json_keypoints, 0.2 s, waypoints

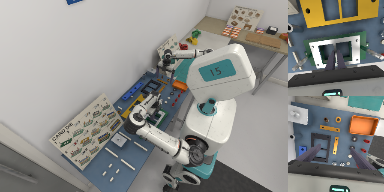R 469 -386 1000, 0 0 -100, -100 4 0, 128. L 372 1 941, -1 0 -100, -4 -100 0, 9. Base. Camera 126 569 1896, 33 -57 -75, -86 -51 2
{"right": {"points": [469.9, -385.9, 1120.3, 543.3, -389.2, 1000.0, 395.4, -382.7, 1000.6]}, "left": {"points": [373.2, 1.1, 1061.3, 371.6, -14.0, 941.3, 372.9, 15.3, 941.2]}, "base": [0.0, 0.0, 0.000]}

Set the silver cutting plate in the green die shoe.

{"right": {"points": [470.5, -386.1, 1121.4, 544.0, -389.4, 1001.2, 396.1, -382.9, 1001.7]}, "left": {"points": [371.7, 0.5, 1035.3, 371.8, -9.3, 915.2, 372.7, 10.6, 915.3]}, "base": [0.0, 0.1, 0.000]}
